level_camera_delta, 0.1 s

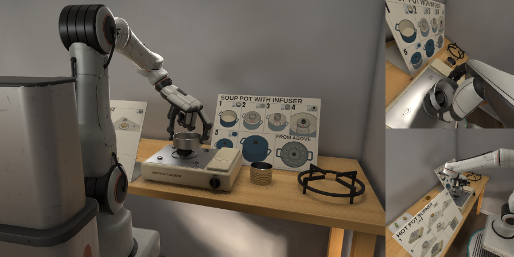R -19 303 1058, -1 100 1, 95 1 -30, 97, tips 22 6 177, 34 124 178, 9 124 178, -14 58 84, -30 58 76. Base. Camera 451, 0 25 97, 100 0 0

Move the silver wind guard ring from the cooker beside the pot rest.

R533481469499505500485t501520500i499489500m500491499r500501497l500501498 B500500500
